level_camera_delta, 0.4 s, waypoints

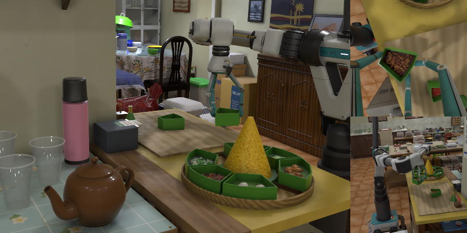R 160 365 1461, 0 100 0, -98 0 22, 73, tips 0 -84 197, 21 9 200, -19 9 200. Base. Camera 463, 1 25 97, 100 -3 0

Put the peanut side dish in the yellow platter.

R476469367501551501485t500516503i487488495m513487495 B500500500
